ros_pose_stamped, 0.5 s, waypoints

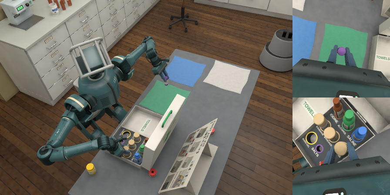R 398 -225 83, 18 47 -86, 93 -37 -1, 35. L 337 330 166, 50 3 -86, 5 -100 -1, 23. Base. Camera 991 -715 1343, -42 52 -74, 82 56 -8
right_pose: {position: {x: 0.3979, y: -0.2250, z: 0.0835}, orientation: {x: -0.800, y: -0.541, z: -0.214, w: 0.149}}
right_gripper: {position: 0.0351}
left_pose: {position: {x: 0.3375, y: 0.3300, z: 0.1663}, orientation: {x: -0.965, y: -0.025, z: -0.262, w: 0.010}}
left_gripper: {position: 0.0229}
base: {forward: 0.0000, left: 0.0000, turn_left: 0.000}

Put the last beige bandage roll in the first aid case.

right_pose: {position: {x: 0.3979, y: -0.2247, z: 0.0673}, orientation: {x: -0.800, y: -0.541, z: -0.215, w: 0.149}}
right_gripper: {position: 0.0000}
left_pose: {position: {x: 0.3375, y: 0.3300, z: 0.1664}, orientation: {x: -0.965, y: -0.025, z: -0.262, w: 0.010}}
left_gripper: {position: 0.0182}
base: {forward: -0.0001, left: 0.0002, turn_left: 0.000}
